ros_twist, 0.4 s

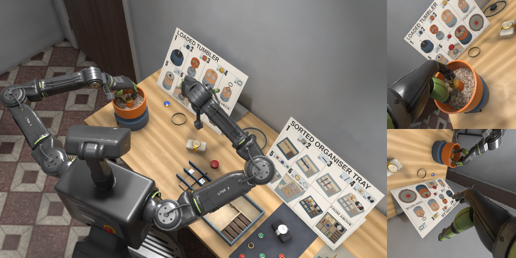R 497 -112 359, 82 -17 -55, -1 95 -31, 96, tips 15 -12 123, 21 106 124, 4 106 125, -13 107 122, -28 104 102. L 476 226 146, 4 -2 -100, -86 52 -4, 31, tips 15 -26 124, 23 -71 126, 6 -72 125, -9 -41 57, -22 -42 52. Base. Camera -410 -533 1522, 51 26 -82, 44 -90 -1

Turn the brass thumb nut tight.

right_twist: {linear: {x: 0.001, y: 0.000, z: 0.000}, angular: {x: 0.00, y: 0.00, z: 0.00}}
right_gripper: {position: 0.096}
right_thumb: {thumb_x: 0.000, thumb_y: 0.000, thumb_z: 0.000}
right_index: {index_x: 0.000, index_y: 0.000, index_z: 0.000}
right_middle: {middle_x: 0.000, middle_y: 0.000, middle_z: 0.000}
right_ring: {ring_x: 0.000, ring_y: 0.000, ring_z: 0.000}
right_little: {little_x: 0.000, little_y: 0.000, little_z: 0.000}
left_twist: {linear: {x: 0.002, y: -0.007, z: 0.000}, angular: {x: -0.01, y: 0.00, z: 1.70}}
left_gripper: {position: 0.032}
left_thumb: {thumb_x: 0.000, thumb_y: 0.004, thumb_z: 0.002}
left_index: {index_x: 0.000, index_y: 0.002, index_z: 0.000}
left_middle: {middle_x: 0.000, middle_y: 0.000, middle_z: 0.000}
left_ring: {ring_x: -0.002, ring_y: 0.001, ring_z: 0.013}
left_little: {little_x: 0.000, little_y: 0.002, little_z: 0.013}
cmd_vel: {linear: {x: 0.000, y: 0.000}, angular: {z: 0.000}}
